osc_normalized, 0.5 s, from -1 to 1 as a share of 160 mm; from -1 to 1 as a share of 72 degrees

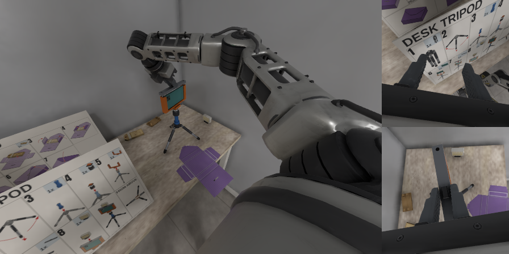R 590 -354 1118, 18 -60 -78, -95 -31 2, 19. L 406 299 1054, 40 -32 -86, -62 -78 0, 60. Base. Head -40 40. Camera 105 -55 1341, 59 -49 -64, -64 -77 0

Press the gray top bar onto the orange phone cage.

[0.002, 0.002, -0.080, -0.003, 0.002, 0.000, 0.82, 0.000, 0.000, 0.000, 0.000, 0.000, 0.000, -0.09, 0.000, 0.000, 0.000, 0.000, 0.000]
